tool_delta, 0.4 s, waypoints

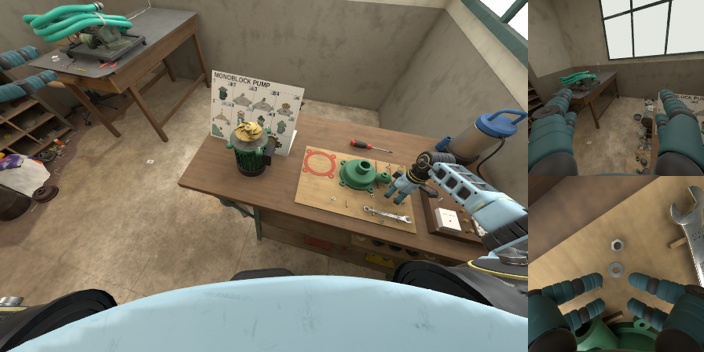R 530 661 327, 0 100 -1, -71 -1 -70, 27, tips 19 -22 109, 19 21 109, -19 21 109, -19 -21 109. L -456 147 321, -12 7 99, 98 14 11, 112, tips 19 66 131, 19 -66 131, -19 -66 131, -19 66 131. Base. Camera 675, 0 84 54, 100 0 0

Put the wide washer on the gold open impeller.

R501500513501500500499t500500500i500500500m500500500r500500500 L500499500i500500500m500500500 B500500500
